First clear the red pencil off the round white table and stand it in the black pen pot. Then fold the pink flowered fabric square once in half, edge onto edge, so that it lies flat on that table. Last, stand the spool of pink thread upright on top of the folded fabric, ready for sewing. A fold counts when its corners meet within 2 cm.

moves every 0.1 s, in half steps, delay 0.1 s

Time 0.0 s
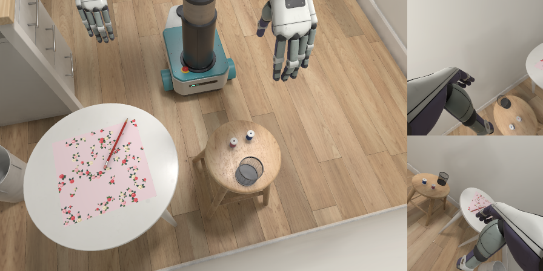C567 R436644400500600500524500403093t515490622i521603619m504605623r487605619l472601598e392606495 L538601339500600500476500597093t515510622i521397619m504395623r487394619l472399598e575597418

hold
Rm500499500
Ri498500500m500485501r500493502l500498501
Ri496500500m500461494r500464501l501481507
Ri495500500m501442477r501441485l504457503
Rm502447465r503437465l509439482
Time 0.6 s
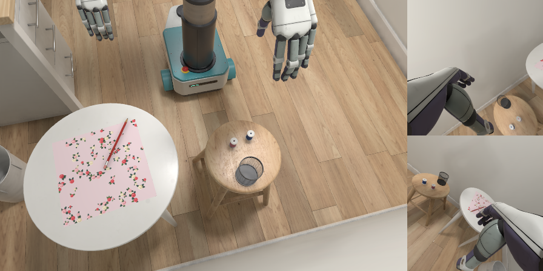C567 R436644400500600500524500403087t515490622i519603619m504580622r487585623l472592603e392606495 L538601339500600500476500597093t515510622i521397619m504395623r487394619l472399598e575597418

Rm502468470r505459461l509450468
Ri499500500r503482470
Rm501496493r501497490l503491483
Rm500499497r500499493l502498494
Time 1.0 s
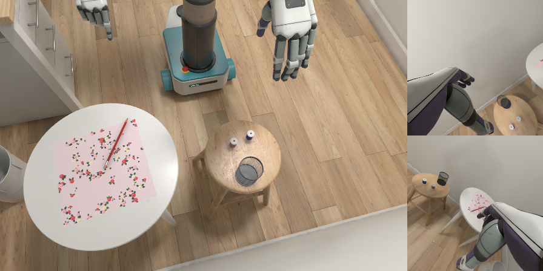C567 R436644400500600500524500403065t515490622i516603619m506537589r491532582l481534575e392606495 L538601339500600500476500597093t515510622i521397619m504395623r487394619l472399598e575597418

R500500485504498502500t500504500i500497501l501499497 L508492506498502499500e516496503
R501502459508492501500t500507500i499494502 L520484513496506500500e540490509
R501496428513484501500t500510500i499491503 L534474522491510500500e565484516
R502486407513474501500t500511500i499490503 L546464529489512500500e577480524
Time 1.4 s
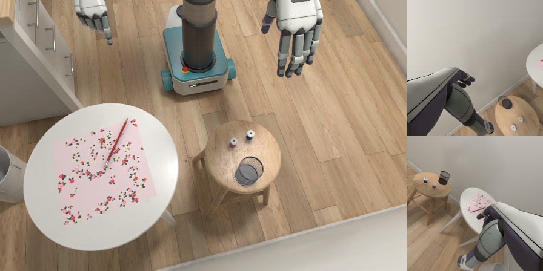C567 R436644393499600504528504404058t515495622i515599620m506536587r491532579l481532571e389606488 L541599340500600497479503598093t515510622i521397619m504395623r487394619l472399598e579596419

R503470401510468502500t500511496i500489497 L553460537489512500500e573488528
R502454407504466502500t500512489i500489491 L554456540489512500500e560496531
R500448412499464502500t500510487i501489486 L551460534491512500500e551498532
R497442418496464500500t501509488i502490486e494444412 L549458533491512500500
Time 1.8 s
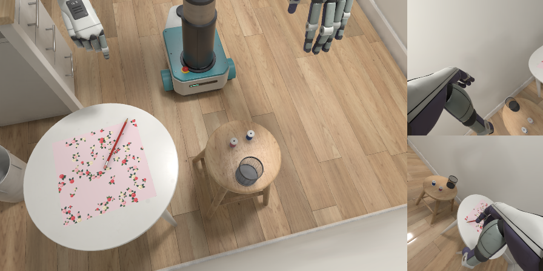C567 R437637373495599510550511414036t515510616i515585617m506537587r491532579l481532571e381595458 L553590348500599489488511599093t515510622i521397619m504395623r487394619l472399598e595594425

R498438422495464498500t501508492i502490491e504458423 L552458535489512500500
R501438424493464497500t501509495i501490496e514478430 L556460532489512500500
R502436426493464497500t501510497i501491499e527502431 L556460532489512500500
R502436431493462497500t501511498i501490499 L553460533491512500500
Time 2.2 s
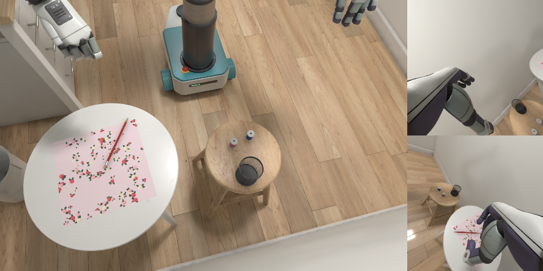C567 R437624356494600505572508431020t517520605i517573605m506537587r491532579l481532571e381585441 L564581355499598480497520598093t515510622i521397619m504395623r487394619l472399598e605593433

R503434434491462496500t501510499i501495500 L553458533491512500500
R502434437491464496500t500505500 L552458535489512500500
R499434438494464495500t500500499i501496498m500499499r500499498l501500499 L553458537489512500500
R503436435494464493500t500495500i500498500m501500500r500500499l501500500 L556460536489512500500
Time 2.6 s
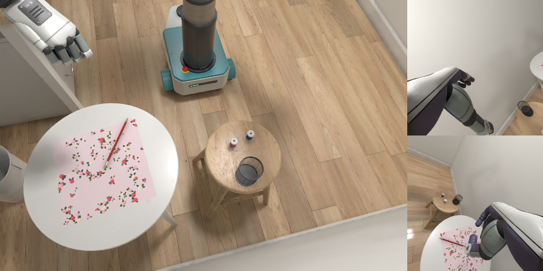C567 R437610341497600499588503453006t517530604i518567605m506536587r491532578l481532571e390588425 L575572361497596473506527596093t515510622i521397619m504395623r487394619l472399598e615591442

R503450440499470493500t500498500m500500501 L548466530489512500500
R502468452502478495500t500502500m500500501 L536474523491510500500
R500484471503488497500t501507498i501493497m500499498r500499498l501500499 L520482513496506500500
R500494489t500501500i500500499m500500499r500499500l500500501 L508492506
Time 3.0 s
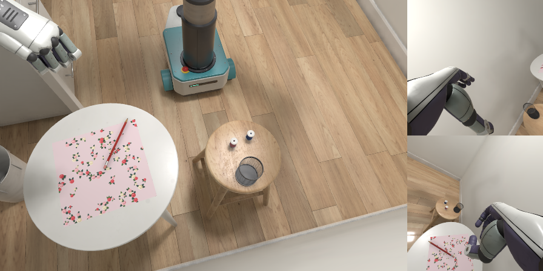C567 R437601329502600499596498472007t517529604i518565605m506536587r491532578l482532570e403585408 L584566367495594466514534593093t515510622i521397619m504395623r487394619l472398598e622590451

Rt500501499i500499499
Rt500499501i499504502m500501501l500500501
hold
R500498500r500500499
hold
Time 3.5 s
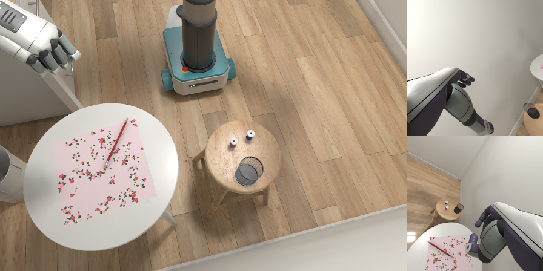C567 R438601329502600500596498473005t518531604i518564605m507536586r491531579l481532571e404584406 L585565368495594466514534593093t515510622i521397619m504395623r487394619l472399598e622590452

R500496500
R500496500500498500500
R499498502
hold
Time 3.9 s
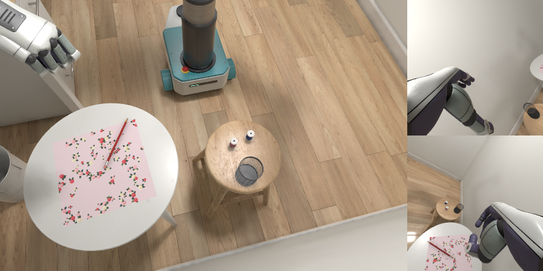C567 R438600329502600500596498473005t518531604i518565605m507537586r491531578l481532570e405583406 L585565367495594466514534593093t515510622i521397619m504395623r487394619l472398598e622590452

hold
R500500500
R500506500e500508500 L502506501e502504501
R500514500e501520498 L502514501e504512502
R500522500e501530498 L500524500e504520500
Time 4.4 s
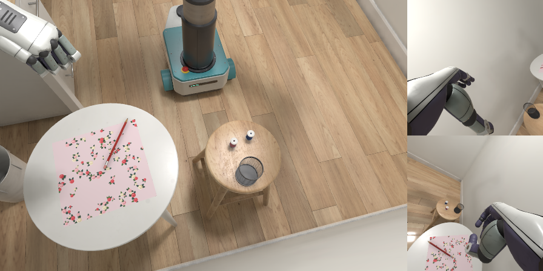C567 R437602329502600500596498473005t518531604i518565605m507537586r491531578l481532570e405584406 L585566367495594466514534593093t515510622i521397619m504395623r487394619l472399598e622590452

R500530500e501538498 L500530500e505528498
R500538500e499546497 L500538500e505536498
R500546500e499552497 L500546500e505542498
R500554500e498554499 L500552500e506548501
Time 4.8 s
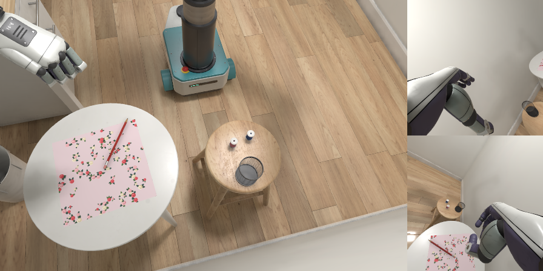C567 R438609329502600500596498474005t518531604i518565605m507537586r491531578l481532570e405592405 L585574367495594466514534593093t515510622i521397619m504395623r487394619l472399598e624596452

R500554500e498554499 L500552500e506548501
R500544500e499550497 L500546500502500501500e506544496
R500538500e497546497 L500540500e505540494
R499540502e497546497 L500538500e506540496
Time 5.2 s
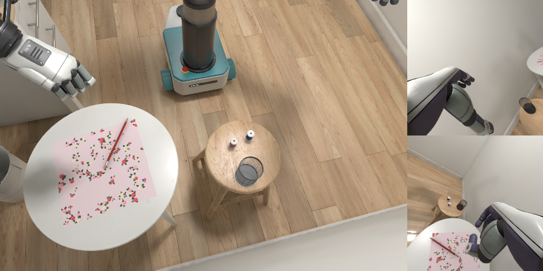C567 R438621328502600500596498473005t518531604i518565605m507537586r491531578l481532570e404604405 L585586367494594467514534593093t515510622i521397619m504395623r487394619l472399598e625607452

R499538502e497544497 L501538503e506540496
R500540500e497544497 L502540501e506542496
R500538500e497544497 L500540500e507540494
R502542501502500501500e497546497 L500540500e507540494
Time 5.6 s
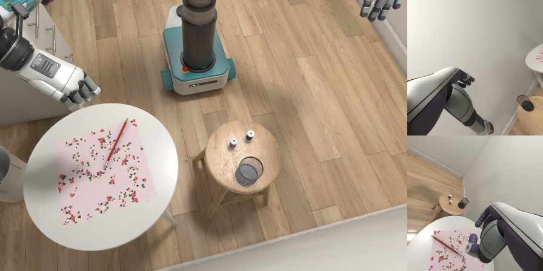C567 R438630328502600500596498473005t518531604i518565605m507537586r491531578l481532570e404614404 L585595367494594467514533593093t515510622i521397619m504395623r487394619l472399598e626616451

R502544501e497546497 L499542502e506542496
R500542500e496546498 L500542500e506542496
R499538502e495544498 L500538500e507540494
R499538502e495546498 L499540502e507540494
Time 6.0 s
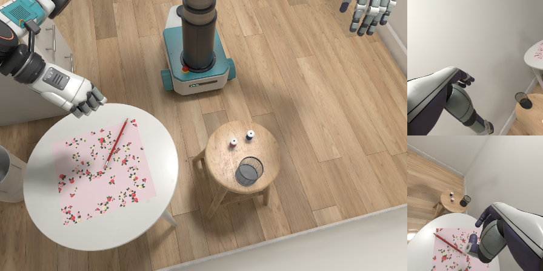C567 R438639328501600500596499473005t518531604i518565605m507537586r491531578l481532570e403624403 L585604367494594467514534593093t515510622i521397619m504395623r487394619l472399598e628625450

R500538500e495546498 L499540502e508542493
R499542502e495548498 L499542502e507544494
R499540502e495546498 L500538500e508542493
R502542501e495548498 L500542500e507542494
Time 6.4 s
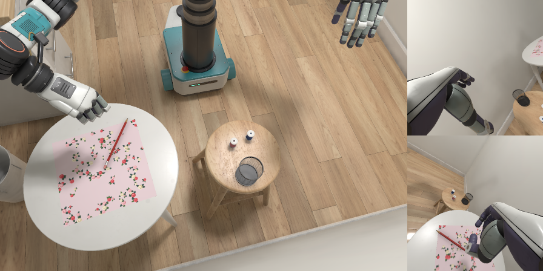C567 R437648329501600500596499473005t518531604i518565605m507537586r491531578l481532570e401634403 L585613367494594467514533593093t515510622i521397619m504395623r487394619l472399598e629634449

R501540498e498546495 L502540501e507540494
R501538498e498544495 L502538501e507538494
R500536500e495542498 L500536500e509536495
R499536502e492542499 L499538502e510538493
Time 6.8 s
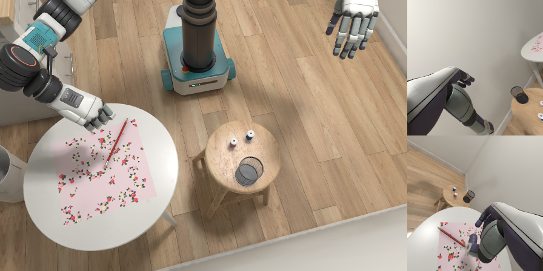C567 R438657328501600500596499473005t518531604i518565605m507537586r491531578l481532570e401644402 L585622367495594467514533593093t515510622i521397619m504395623r487394619l472399598e631643447

R498538504e491544500 L499540502e510540493
R499540502e493546501 L499540502e510540493
R499536502e494544499 L498534504e510536493
R499528502498500499500e493538497 L498526504e509530489
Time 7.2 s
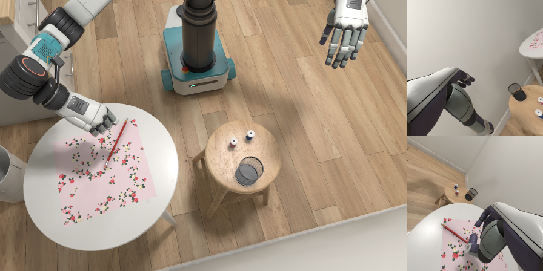C567 R438666329501600500596499473005t518531604i518565605m507537586r491531578l481532570e399653402 L585631367494594467514533593093t515510622i521397619m504395623r487394619l472399598e633651446

R499518502e493530497 L499518502498500499500e509522491
R500510500e496518498 L499510502e507510499
hold
R499498502
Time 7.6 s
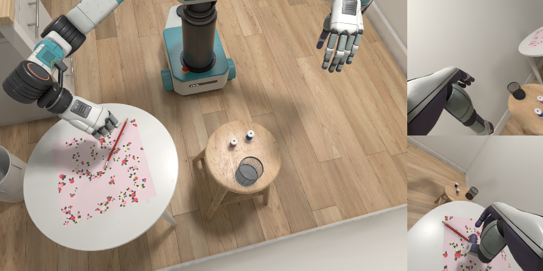C567 R438669329502600499596498473005t518531604i518565605m507537586r491531578l481532570e398660401 L585634367495594466514534593093t515510622i521397619m504395623r487394619l472399598e635656444

hold
hold
hold
R507516484495502496500
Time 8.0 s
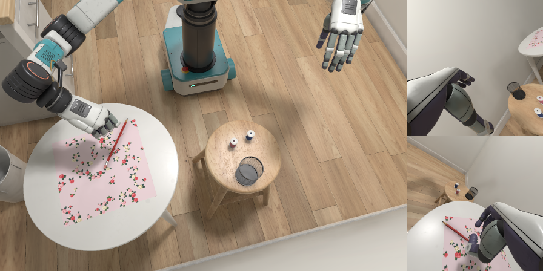C567 R437669329502600499596498473005t518531604i518565605m507537586r491531578l481532570e398660401 L585634367495594466514534593093t515510622i521397619m504395623r487394619l472399598e635656444

R511528466492502494500
R504518456487496499500 L500500500
R491494457483492508500
R476474476487488520500
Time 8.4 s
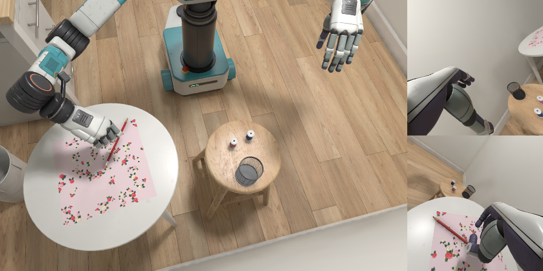C567 R438672321503600492597495475005t518531604i518565605m507537587r491531578l481532570e401662399 L585634367495594466514534593093t515510622i521397619m504395623r487394619l472398598e635656444

R467470496494490524500
R478506495502498514500
R497554483511506500500
R512580479513510491500
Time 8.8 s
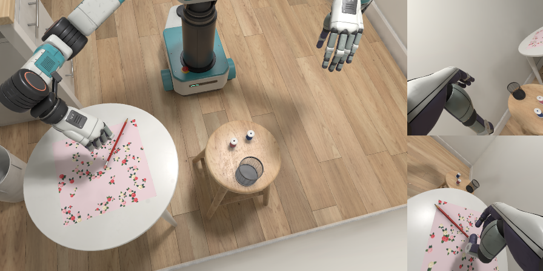C567 R433672318492599490598506479005t518531604i518565605m507537587r491531578l481532570e401657395 L585634367495594466514534593093t515510622i521397619m504395623r487394619l472399598e635656444

R518576480510510487500
R517562481508508488500
R514550484507508490500
R508536493
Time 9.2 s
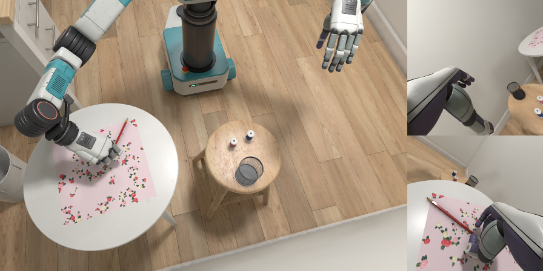C567 R437687314500600499596499473005t518531604i518565605m507537587r491531578l481532570e406663394 L585634367495594466514534593093t515510622i521397619m504395623r487394619l472399598e635656444

R501524498
R500514500498500499500
R500510500
R500510500
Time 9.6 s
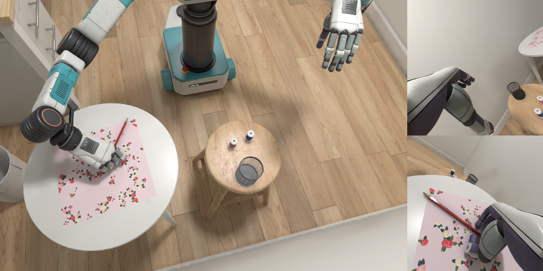C567 R438691313502600499596497471005t518531604i518564605m507537587r491531578l481532570e408666394 L585634367495594466514534593093t515510622i521397619m504395623r487394619l472399598e635656444

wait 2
R499504502t500500501
R499498502t500501501i500499501
Rt500505500i501496500
Rt500505500
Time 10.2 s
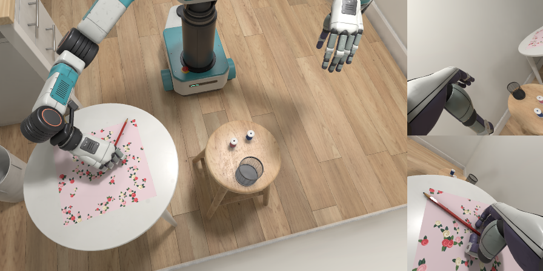C567 R438691313502600499596498471004t518531604i518564605m507537587r491531578l481532570e408666394 L585634367495594466514534593093t515510622i521397619m504395623r487394619l472399598e635656444

Ri501495499
Ri500495499
Rt500502500i500495499
Ri500495499
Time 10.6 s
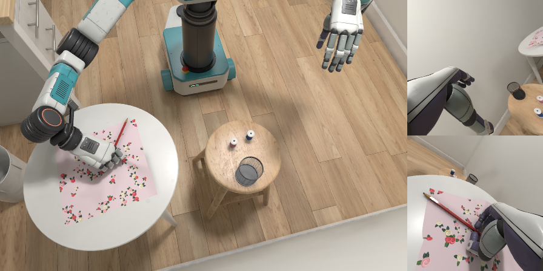C567 R438691313502600499596498471000t518536604i519558604m507537587r491531578l481532570e408666394 L585634367495594466514534593093t515510622i521397619m504395623r487394619l472399598e635656444

Rt500503500i501495499
Rt500500499i500499499
Rt500503498i501497498m500499498r500500498l501500498
Rt501504498i501496497m500498496r500499496l502499496
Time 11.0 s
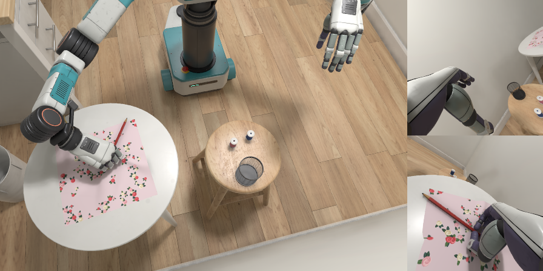C567 R438691313502600499596498471000t518537604i519555604m507536586r491531578l481532570e408666394 L585634367495594466514534593093t515510622i521397619m504395623r487394619l472398598e635656444

Rr500499496
R500498500m500498496r500499496l502499496
Rt500504498m500498496r500499496l501499496
Rm500498496r500499496
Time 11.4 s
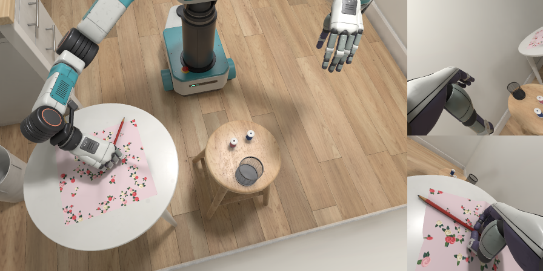C567 R438691313502600499596498471000t518538604i520554603m507535583r492530575l483531566e408666394 L585634367495594466514534593093t515510622i521397619m504395623r487394619l472399598e635656444

Ri501496498m500499496r500499496l501500497
Rm500499496r500499496l501500497
R500492500
R500486500m500499496r500499496l501501498
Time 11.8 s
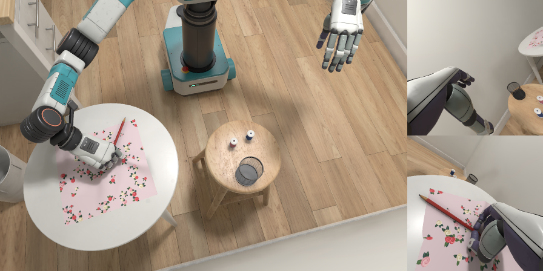C567 R438691313502600499596498471000t518538604i520554603m507533578r492529571l483530562e408666394 L585634367495594466514534593093t515510622i521397619m504395623r487394619l472399598e635656444

R499476502
R499468502
R500456500m500501498r500500497
R500452500
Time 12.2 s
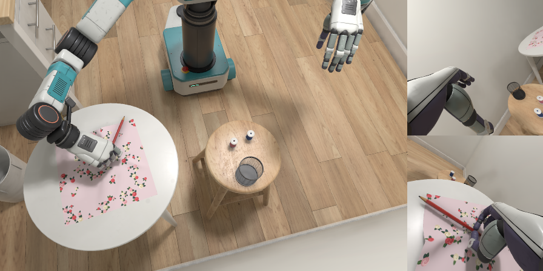C567 R437687313502600499596498471000t518538604i521554603m507532574r492528568l484531559e407664393 L585634367495594466514534593093t515510622i521397619m504395623r487394619l472398598e635656444

R500466500
hold
hold
hold
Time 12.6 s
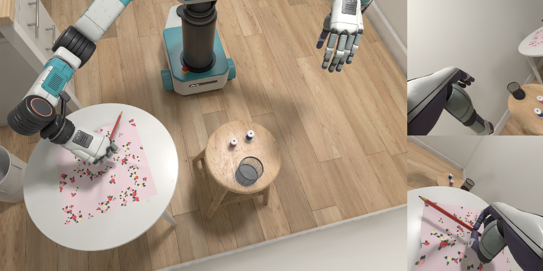C567 R438680313502600499596498471000t518538604i521554603m507533573r492528567l484531559e407661391 L585634367495594466514534593093t515510622i521397619m504395623r487394619l472399598e635656444

R520486500494496499500
R545472498485492500500
R571464497475488497500
R591462497470484498500
